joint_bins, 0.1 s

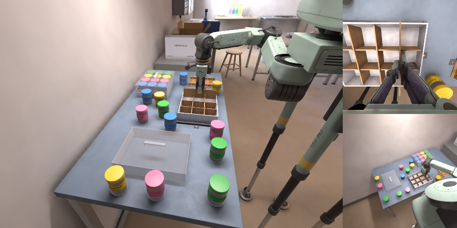R joints 94 107 -78 127 -70 89 33, 549 -167 87, 0 0 -100, 3 -100 0, 2. Torso joints 597. Base. Camera 526 656 506, 18 -80 -58, -98 -21 -1

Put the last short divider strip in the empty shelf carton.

128 126 123 130 123 125 129 0 128 128 128 128
